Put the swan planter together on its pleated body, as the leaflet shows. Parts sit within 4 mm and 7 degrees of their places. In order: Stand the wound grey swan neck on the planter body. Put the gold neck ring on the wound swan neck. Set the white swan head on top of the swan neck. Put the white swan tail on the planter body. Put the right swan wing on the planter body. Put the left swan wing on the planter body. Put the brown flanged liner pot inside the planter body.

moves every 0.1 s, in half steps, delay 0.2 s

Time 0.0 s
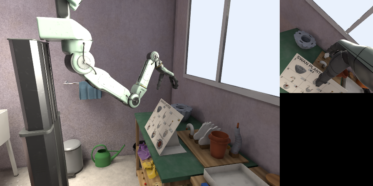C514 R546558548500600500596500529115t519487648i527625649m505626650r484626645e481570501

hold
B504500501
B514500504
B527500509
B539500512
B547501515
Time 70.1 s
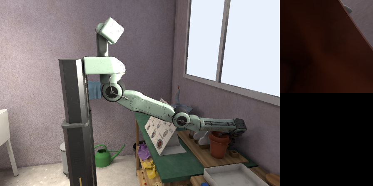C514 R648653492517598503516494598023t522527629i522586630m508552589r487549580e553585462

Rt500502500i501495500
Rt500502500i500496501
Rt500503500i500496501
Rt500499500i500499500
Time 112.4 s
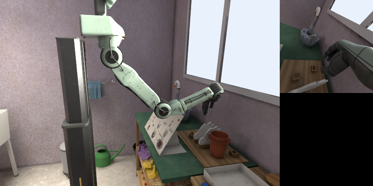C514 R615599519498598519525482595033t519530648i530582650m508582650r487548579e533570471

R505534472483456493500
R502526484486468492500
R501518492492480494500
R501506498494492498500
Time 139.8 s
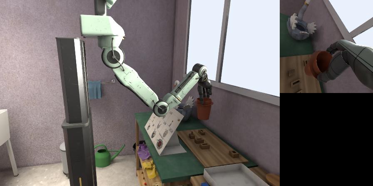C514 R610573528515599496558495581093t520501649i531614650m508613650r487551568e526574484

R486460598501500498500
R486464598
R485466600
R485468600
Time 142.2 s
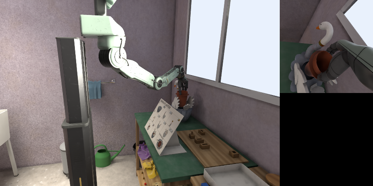C514 R598584619511599497555496584093t519501649i531614650m508613650r487551568e522546531

R497518497
R495538496
R497554497
R500560500
R500564500
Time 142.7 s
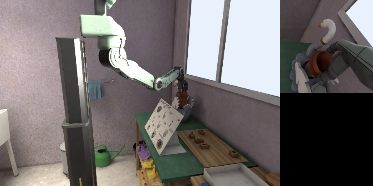C514 R597590618511599497555496584093t519501649i531614650m508613650r487551568e521549530

R500562500
R500562500
R498558499
R498544499
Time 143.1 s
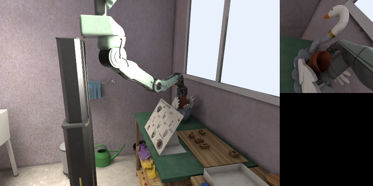C514 R597602618511599497555497584093t519501649i531614650m508613650r487551568e520551529

R498532499
R500522500
R500516500
R501508498
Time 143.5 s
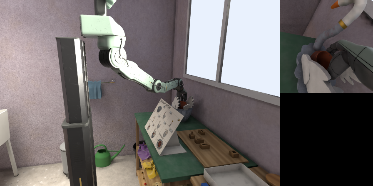C514 R597613618511599497555497584093t519501649i531614650m508613650r487551568e520551529

hold
hold
R500502500
hold
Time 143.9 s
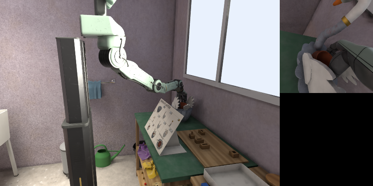C514 R597615618511599497555496584093t519501649i531614650m508613650r487551568e520551529

hold
Rt500514501i499493501m500492500
R500500500t500505500i500498500m500497500
R500498500t500499500i500501500m500501500
R500494500
R500476500i500501500m500501500
R500456500t500499500i500501500m500501500
R502448496508500497500t500497500i500503500m500503500
R503450493515500491500t500492500i500506500m500506500r500499503
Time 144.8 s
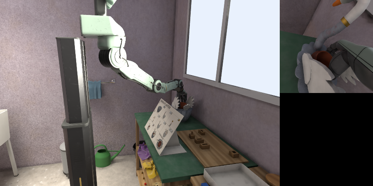C514 R597613618511599497555496584096t519499649i531615650m508615650r487551568e520552529

R506454490521498487500i500506500m500506500r500498507
R509452489527498483500t500495500i500503500r500497508
R511448483529498482500i500499500r500499507
R514442476529498482500r500500505
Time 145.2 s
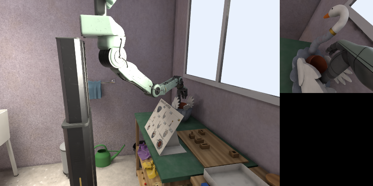C514 R599600617519598510553481583111t519491649i531623650m508621650r487549573e516563522

R514432465528498484500r500500503
R513426451527498487500i500501500
R504428437518498492500r500500501
R491436427506498500500
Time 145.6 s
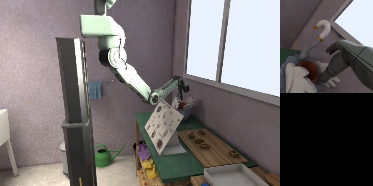C514 R602586612531590531548457577112t519490648i531621650m508622650r487548579e512573512

R474442431494500508500
R463446442486502514500
R468456463483502515500
R480468481486500514500
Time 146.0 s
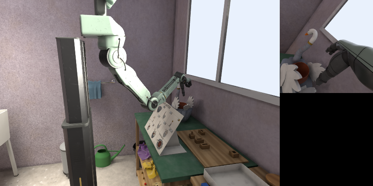C514 R599573599531589535547454575112t519490648i531622650m508622650r487549580e512577506

R490484494490500509500
R499494497
hold
hold
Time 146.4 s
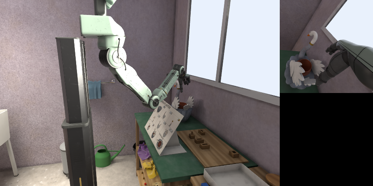C514 R594567593523594525551466579112t519490648i531622650m508622650r487549580e515574509

hold
hold
R500500500
hold
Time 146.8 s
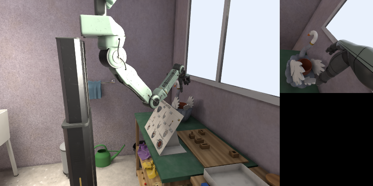C514 R594566593523594525552466579112t519490648i531622650m508622650r487549580e515573509

hold
hold
hold
hold
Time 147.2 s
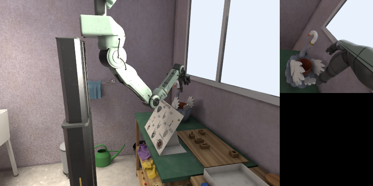C514 R594566593523594525552466579112t519490648i531622650m508622650r487549580e515573509

hold
hold
hold
hold
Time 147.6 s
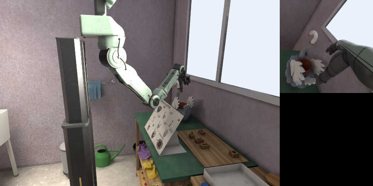C514 R594566593523594525552466579112t519490648i531622650m508622650r487549580e515573509

done
